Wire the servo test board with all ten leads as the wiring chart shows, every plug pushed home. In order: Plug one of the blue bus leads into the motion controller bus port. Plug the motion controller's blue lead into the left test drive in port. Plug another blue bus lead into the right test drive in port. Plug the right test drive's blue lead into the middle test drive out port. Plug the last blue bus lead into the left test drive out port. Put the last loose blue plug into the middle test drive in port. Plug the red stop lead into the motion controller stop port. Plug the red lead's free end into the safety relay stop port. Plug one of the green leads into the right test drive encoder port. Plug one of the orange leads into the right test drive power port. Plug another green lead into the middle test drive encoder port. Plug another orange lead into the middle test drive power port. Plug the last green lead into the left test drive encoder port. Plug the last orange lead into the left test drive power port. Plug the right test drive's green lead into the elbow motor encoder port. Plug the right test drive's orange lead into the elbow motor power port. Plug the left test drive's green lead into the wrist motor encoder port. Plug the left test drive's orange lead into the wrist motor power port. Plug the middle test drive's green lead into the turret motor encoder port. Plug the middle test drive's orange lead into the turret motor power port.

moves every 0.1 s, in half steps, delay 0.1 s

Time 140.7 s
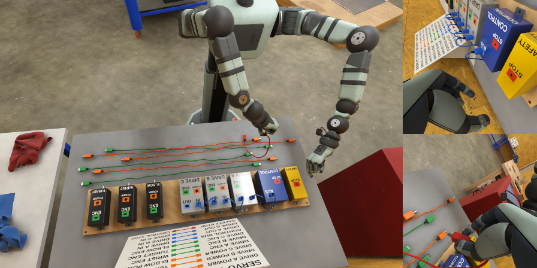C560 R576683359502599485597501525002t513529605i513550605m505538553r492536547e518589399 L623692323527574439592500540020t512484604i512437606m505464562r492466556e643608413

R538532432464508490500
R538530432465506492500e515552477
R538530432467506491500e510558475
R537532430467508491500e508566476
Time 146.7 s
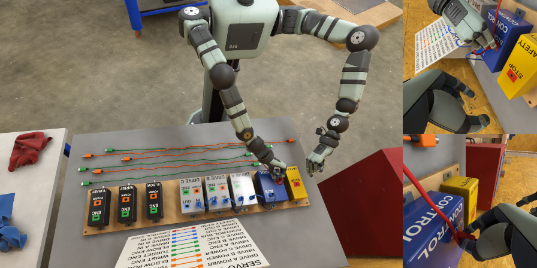C560 R592714323512572431599497513000t509535602i512554606m505538552r492536547e526634389 L623692323527574439592500540020t512484604i512437606m505464562r492466556e643608412

R493506498t505505498i503484494m500500503r500499503
R497498499t504488501i501502498m500499508r500500506
R503492501t503482502i500508499m500499505r500498508
R503490501t503481501i500510499
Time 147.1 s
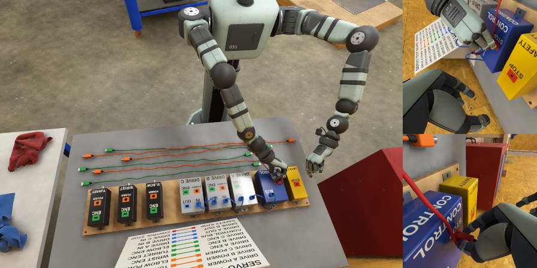C560 R593713322510573432599498513003t511530603i513555605m506537557r492535551e527632390 L623692323527574439592500540020t512484604i512437606m505464562r492466556e643608412

R501488504t501489501m500500502
R500492506i499503500m500500504
hold
Rt500501500i500499500
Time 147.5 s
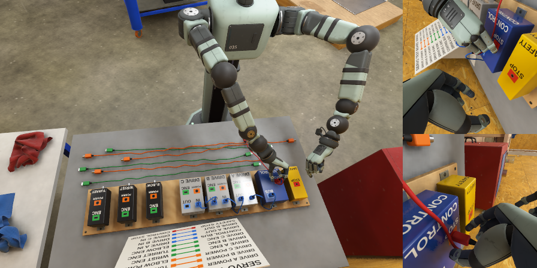C560 R593712323509573432599499512022t513516604i512563605m506536561r492534555e528631390 L623692323527574439592500540020t512484604i512437606m505464562r492466556e643607412

hold
hold
hold
R495478519
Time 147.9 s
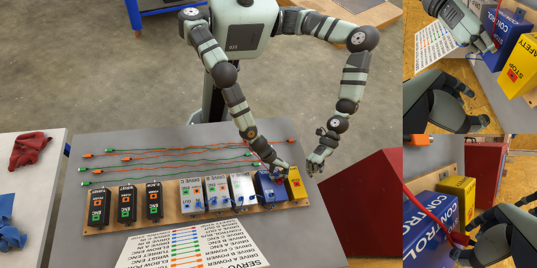C560 R594712322509573432599499512020t513517604i513562605m506536562r492534555e528631390 L623692323527574439592500540020t512484604i512437606m505464562r492466556e643608412

R492458535
R490438542e480428497
R492428540e474428499
R495430526e483438506
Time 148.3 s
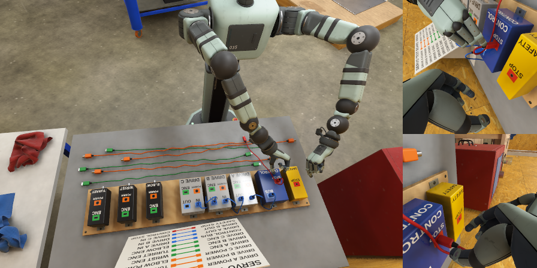C560 R593702329510573432599499512020t513517604i513562605m506536562r492534555e526619390 L623692323527574439592500540020t512484604i512437606m505464562r492466556e643608413

R497442510e493456509
R499468503
R498488501
hold
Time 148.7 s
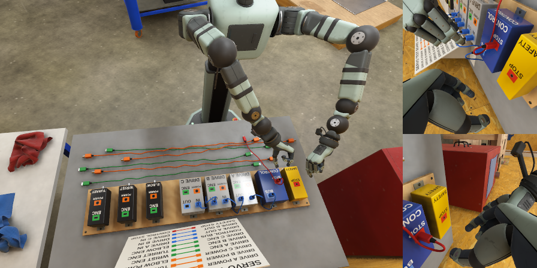C560 R593693331509573432599499512020t513517604i513562605m506536562r492534555e523609392 L623692323527574439592500540020t512484604i512437606m505464562r492466556e643608413

hold
hold
hold
B503501500
B512505500
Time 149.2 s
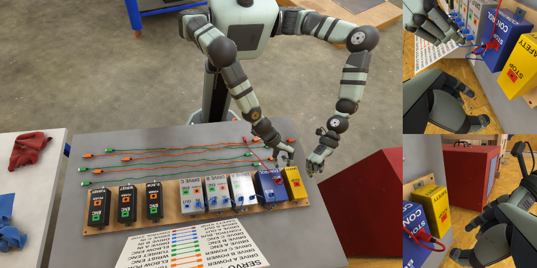C560 R592693331509573432599499512020t513517604i513562605m506536562r492534555e523608392 L623692323527574439592500540020t512484604i512437606m505464562r492466556e643608413

B523510500
B532514501
R504506494 B537516501
B536516500
